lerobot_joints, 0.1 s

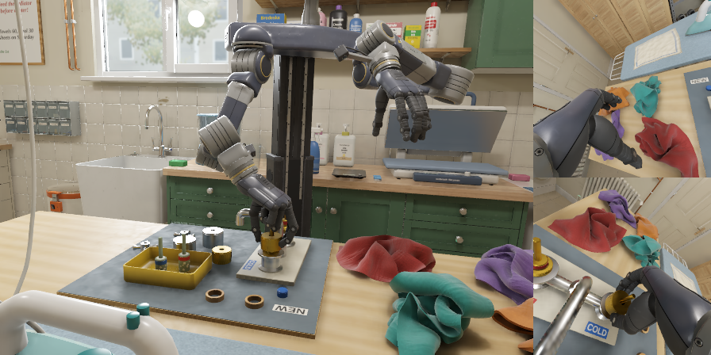R joints 47 35 -41 72 55 -82 -63, 528 -271 88, 0 0 -100, 58 82 0, 37, tips 15 20 124, 24 71 125, 6 72 126, -10 43 55, -22 42 51. L joints 10 82 -73 87 45 -94 68, 547 -16 309, 0 0 -100, -100 0 0, 96, tips 15 12 123, 21 -106 124, 4 -106 125, -13 -107 122, -28 -104 102. Torso joints 721. Base. Camera 1223 -492 352, -94 28 -18, 28 96 3
{"right_j1.pos": 47.2, "right_j2.pos": 35.4, "right_j3.pos": -40.7, "right_j4.pos": 72.2, "right_j5.pos": 55.4, "right_j6.pos": -82.1, "right_j7.pos": -62.5, "right_grip.pos": 38, "right_thumb_x.pos": 14.8, "right_thumb_y.pos": 19.9, "right_thumb_z.pos": 123.9, "right_index_x.pos": 24.3, "right_index_y.pos": 71.3, "right_index_z.pos": 125.4, "right_middle_x.pos": 6.5, "right_middle_y.pos": 71.7, "right_middle_z.pos": 125.5, "right_ring_x.pos": -10.1, "right_ring_y.pos": 43.5, "right_ring_z.pos": 55.4, "right_little_x.pos": -22.1, "right_little_y.pos": 42.3, "right_little_z.pos": 50.8, "left_j1.pos": 10.1, "left_j2.pos": 81.8, "left_j3.pos": -73.3, "left_j4.pos": 86.6, "left_j5.pos": 45.0, "left_j6.pos": -93.5, "left_j7.pos": 67.7, "left_grip.pos": 100, "left_thumb_x.pos": 15.0, "left_thumb_y.pos": 12.0, "left_thumb_z.pos": 123.1, "left_index_x.pos": 21.1, "left_index_y.pos": -105.6, "left_index_z.pos": 124.2, "left_middle_x.pos": 4.0, "left_middle_y.pos": -106.2, "left_middle_z.pos": 125.3, "left_ring_x.pos": -12.6, "left_ring_y.pos": -106.9, "left_ring_z.pos": 121.5, "left_little_x.pos": -28.2, "left_little_y.pos": -104.4, "left_little_z.pos": 102.2, "t1.pos": 720.8, "forward.pos": 0.0, "left.pos": 0.0, "turn_left.pos": 0.0}

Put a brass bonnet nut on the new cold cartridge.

{"right_j1.pos": 48.5, "right_j2.pos": 26.8, "right_j3.pos": -39.7, "right_j4.pos": 83.2, "right_j5.pos": 40.8, "right_j6.pos": -74.8, "right_j7.pos": -40.0, "right_grip.pos": 23, "right_thumb_x.pos": 16.1, "right_thumb_y.pos": 36.5, "right_thumb_z.pos": 120.4, "right_index_x.pos": 22.8, "right_index_y.pos": 63.0, "right_index_z.pos": 124.0, "right_middle_x.pos": 6.3, "right_middle_y.pos": 63.0, "right_middle_z.pos": 123.0, "right_ring_x.pos": -10.3, "right_ring_y.pos": 43.7, "right_ring_z.pos": 55.2, "right_little_x.pos": -21.7, "right_little_y.pos": 42.2, "right_little_z.pos": 50.8, "left_j1.pos": 10.2, "left_j2.pos": 81.8, "left_j3.pos": -73.3, "left_j4.pos": 86.7, "left_j5.pos": 45.0, "left_j6.pos": -93.5, "left_j7.pos": 67.7, "left_grip.pos": 100, "left_thumb_x.pos": 15.0, "left_thumb_y.pos": 11.9, "left_thumb_z.pos": 123.1, "left_index_x.pos": 21.1, "left_index_y.pos": -105.6, "left_index_z.pos": 124.2, "left_middle_x.pos": 4.0, "left_middle_y.pos": -106.2, "left_middle_z.pos": 125.3, "left_ring_x.pos": -12.6, "left_ring_y.pos": -106.9, "left_ring_z.pos": 121.5, "left_little_x.pos": -28.2, "left_little_y.pos": -104.3, "left_little_z.pos": 102.2, "t1.pos": 720.8, "forward.pos": 0.0, "left.pos": 0.0, "turn_left.pos": 0.0}
